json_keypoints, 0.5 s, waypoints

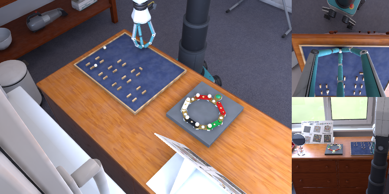R 95 -361 23, 0 0 -100, 99 -14 0, 8, tips 0 -11 199, 9 5 199, -9 5 199. Base. Camera 998 -736 837, -58 24 -78, 42 91 -3
{"arm": {"points": [94.0, -361.3, 143.2, 80.4, -358.7, 23.1, 108.6, -362.8, 23.2], "thumb": [0.0, -11.2, 198.7], "index": [9.3, 5.4, 198.8], "middle": [-8.8, 4.7, 199.1]}, "base": [0.0, 0.0, 0.000]}

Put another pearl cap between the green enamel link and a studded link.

{"arm": {"points": [147.9, -399.3, 190.8, 138.6, -397.3, 70.8, 158.4, -400.2, 70.8], "thumb": [0.0, -1.2, 195.4], "index": [-4.6, -2.8, 193.3], "middle": [5.3, -2.7, 193.0]}, "base": [0.1, 0.0, 0.000]}
